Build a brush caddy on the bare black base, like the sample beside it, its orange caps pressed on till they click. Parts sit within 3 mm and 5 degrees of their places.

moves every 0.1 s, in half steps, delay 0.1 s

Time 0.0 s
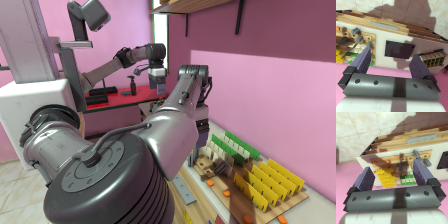C524 R519568354500600500456500590094e490536279 L487557439500600500457500590094e436523502

hold
B500503504
B500509513
B500519526
B501529540
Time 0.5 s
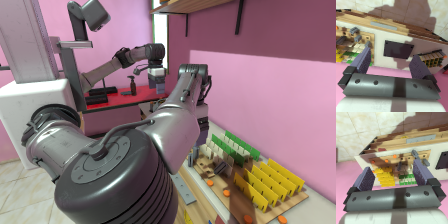C524 R519568360500600500453500588094e492536285 L484557445500600500454500589094e431523507

B502539553
B504547563
B506552571
B509556576
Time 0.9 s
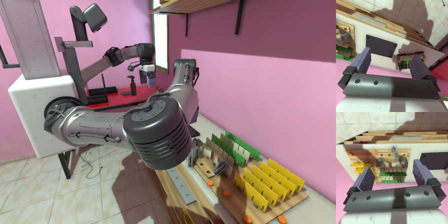C524 R514568400500600500439500579094e501536321 L466557478500600500439500580094e403523529

B513558580
B517557580
B519555579
B521551574
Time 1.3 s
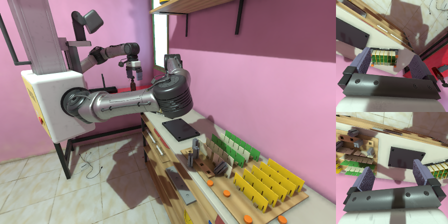C524 R504568447500600500424500565094e506536360 L441556513500600500425500566094e374523548

B521544567
B520536558
B517528547
B514520534
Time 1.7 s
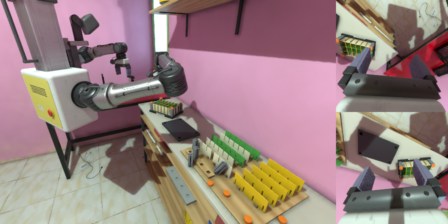C524 R489568489500600500414500550094e507536406 L415556543500600500414500551094e341523565

B509512521
hold
hold
hold
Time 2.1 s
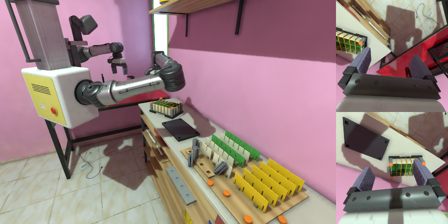C524 R485568500500600500411500546094e507536423 L408556550500600500411500546094e330523570

hold
hold
hold
hold
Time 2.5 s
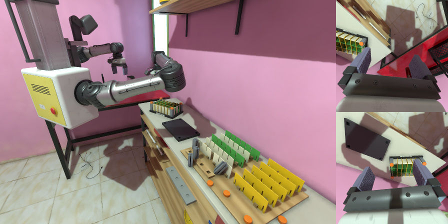C524 R485568500500600500411500546094e507536423 L408556550500600500411500546094e330523570

hold
R510506485500502500460
R520516467500506500460
R537528441500510500460
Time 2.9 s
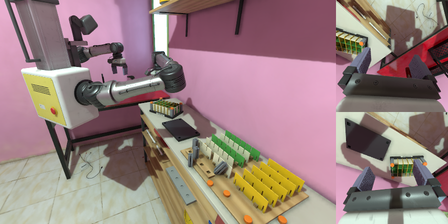C524 R487569497500600500412500547094e507538419 L408556550500600500411500546094e330523570

R548536424500512500500
R554542414500512500460
R556542410500512500462
R555542412500514500500
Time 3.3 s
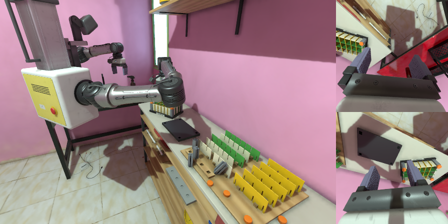C524 R497577481500600501416500555058e505551401 L408557550500600500411500546094e330523570

R557542413500514500500
R557542411500514500500
R557542411498514499500e461564430
R555542412498514499500e460560439
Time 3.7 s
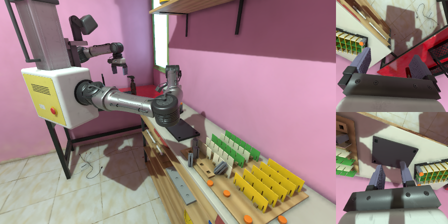C524 R509586462500600500422500563038e498563385 L408557550500600500411500546094e330523570

R554542414500514500500e457544440
R555542412500514500500e454524438
R557542411500514500500e456504443
R557540413500512500500e458494449
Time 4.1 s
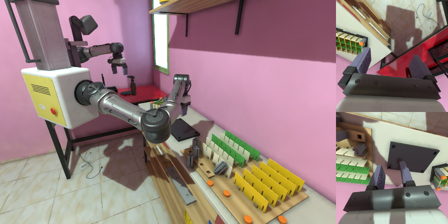C524 R520595445499600501429499570038e488570372 L408556550500600500411500546094e330523570

R557542413498514499500e462502456
R553540416499514497500
R549542421501516498500
R537548440500510500500
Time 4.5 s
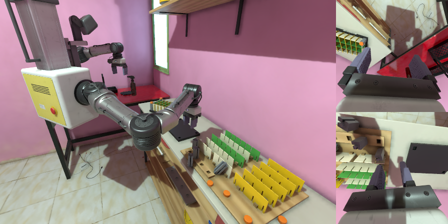C524 R531603427500600501436499577038e481571364 L408556550500600500411500546094e330523570

R524550462
R513542484e493510495
R504528495
R500514500
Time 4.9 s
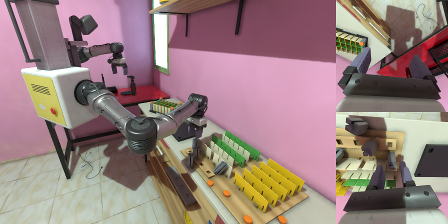C524 R535611422499600500437499578038e479571363 L408557550500600500411500546094e330523570

R500506500
hold
hold
R500514500
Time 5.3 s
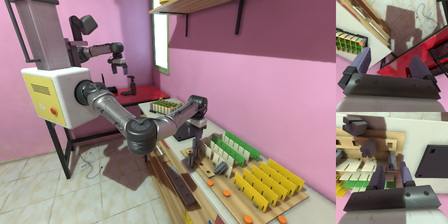C524 R535612422500600500437500578038e479572363 L408557550500600500411500546094e330523570

R500530500
R500542500
R500544500
R500536500
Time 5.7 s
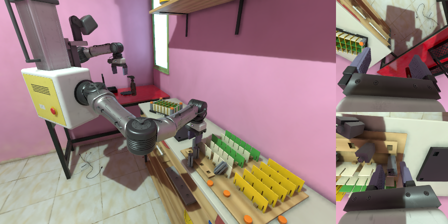C524 R535620422499600500437499578038e479572363 L408557550500600500411500546094e330523570

R500524500
R500512500
hold
hold
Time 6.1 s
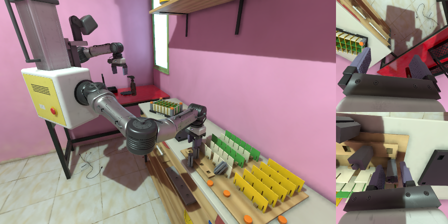C524 R535623422500600500437500578038e479572363 L408557550500600500411500546094e330523570

R500500500498500499462
hold
hold
hold
hold
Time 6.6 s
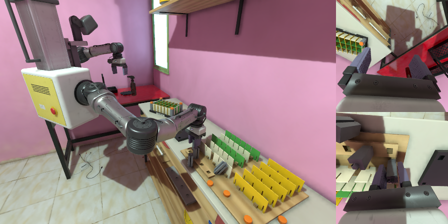C524 R535623422500600500437500578022e479572363 L408557550500600500411500546094e330523570

hold
hold
hold
R500482500e498504499
R500462500e498504499
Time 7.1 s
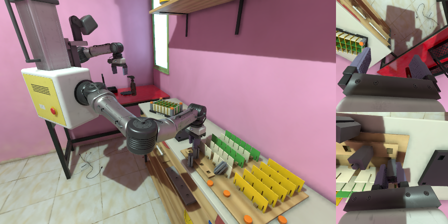C524 R535622422500600499437500578021e479572363 L408556550500600500411500546094e330523570

R502436501
R500420500
R500406500
R497404507500502500500e512472507
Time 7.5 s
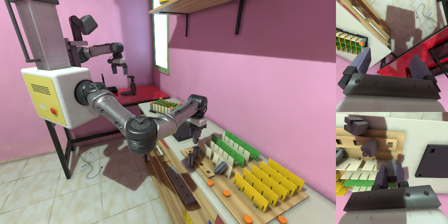C524 R535609422500600500437500578021e479571363 L408557550500600500411500546094e330523570

R483420532500504500500e517462511
R466446562500504500500e523464518
R453474585500506500500e528480526
R446492597502508501500
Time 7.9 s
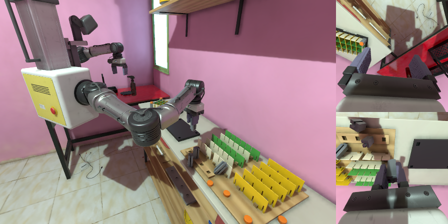C524 R529594432501600499440501580021e484564366 L408557550500600500411500546094e330523570

R444498600502508501500
R444502600499506502500
R443502600499506502500
R443500600500508500500
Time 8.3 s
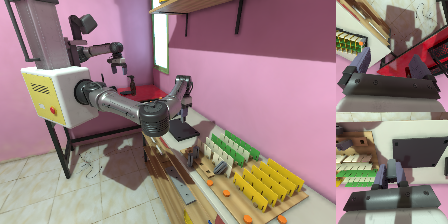C524 R519594450500600499444501583021e490562373 L408557550500600500411500546094e330523570

R444500600502508501500
R444500600502508501500
R444500600502508501500
R445500599500508500500
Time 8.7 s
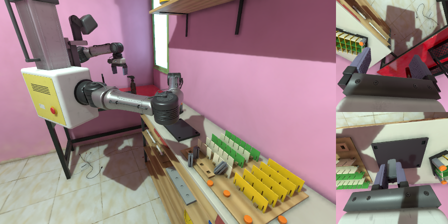C524 R506594473500600500449500586021e501557392 L408557550500600500411500546094e330523570

R443500598500508500500
R446502597502508501500
R452520586502506501500e521486588
R462540569500504500500e515494575
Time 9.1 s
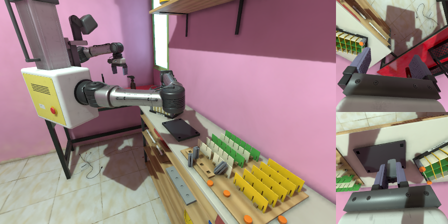C524 R496595491500600500454500589021e507555408 L408557550500600500411500546094e330523570

R478564539e508508544
R490582513e503520519
R500584500e501520503
R501572496
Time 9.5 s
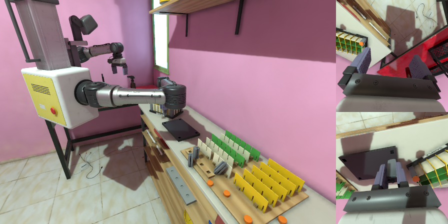C524 R492611498500600499455500589021e509557419 L408557550500600500411500546094e330523570

R503550499
R500532500
R500514500
hold
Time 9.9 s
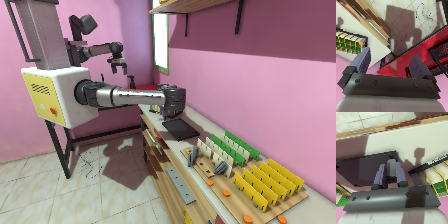C524 R492618498500600500455500589021e509559419 L408556550500600500411500546094e330523570

hold
R500500500
hold
R500502500502502501500
R501506498501502503500
R501508498
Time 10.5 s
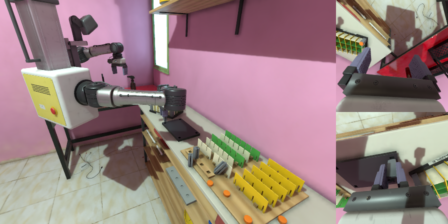C524 R492619498499600500455499590021e509559419 L408557550500600500411500546094e330523570

R501510498
R500510500
R500510500
R500510500
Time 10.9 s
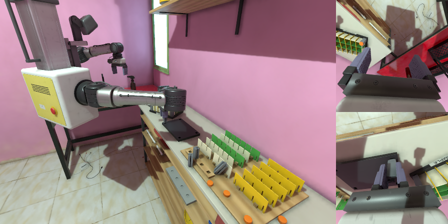C524 R492621498499600500455499589021e509560419 L408557550500600500411500546094e330523570

R500510500
R500510500
R500510500
R500510500
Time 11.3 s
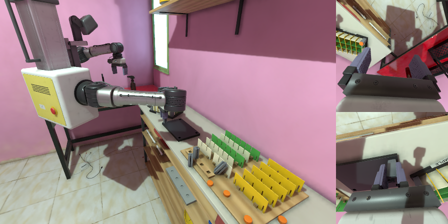C524 R492623498499600500455499589021e509561419 L408557550500600500411500546094e330523570

R500510500
hold
hold
R500502500500500500513
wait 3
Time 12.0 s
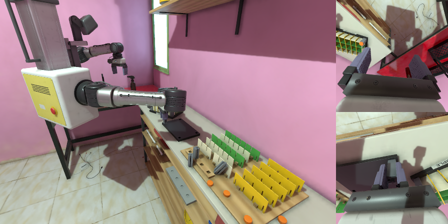C524 R492624498499600500456499590021e509561419 L408557550500600500411500546094e330523570

hold
hold
hold
hold
R500482500
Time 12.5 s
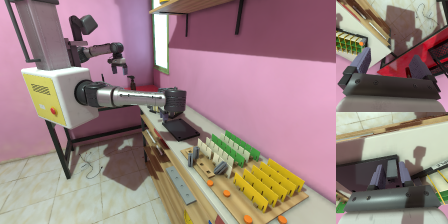C524 R492624498499600500455499590034e509561419 L408557550500600500411500546094e330523570

R500462500
R500438500
R501424496500500500503
R508426480500496500500
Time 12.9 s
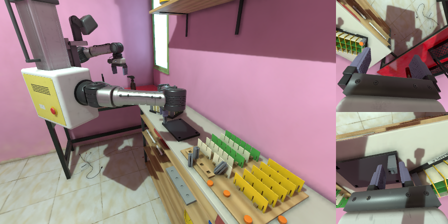C524 R492613497499600500455499590034e509559418 L408556550500600500411500546094e330523570

R515444457500488500500
R525468426500478500500
R530490404500472500500
R534500395500470500500
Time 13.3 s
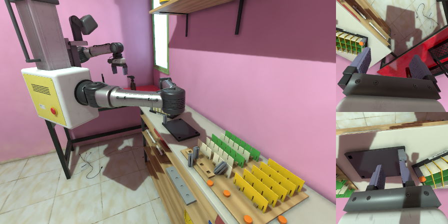C524 R497605484499600501444499583037e505558403 L408556550500600500411500546094e330523570

R534502393498470499500
R536500396498470499500
R536500396500470500500e444514404
R536500396500470500500e440518409
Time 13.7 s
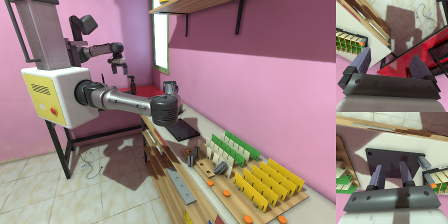C524 R504605463499600500428499569037e495560381 L408557550500600500411500546094e330523570

R536502394500468500500e437516414
R536500394498468499500e436510423
R536502394498470499500e434512428
R536500396501470498500e436510440
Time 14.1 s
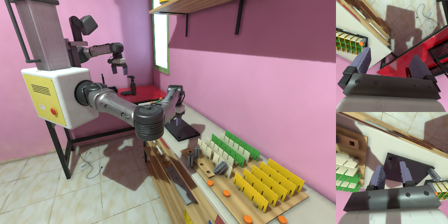C524 R511606441499600500414499552037e482563365 L408556550500600500411500546094e330523570

R536500396501470498500e436506444
R536500394498468499500e438506449
R536500394498468499500e444506458
R536500396500468500500e448502464
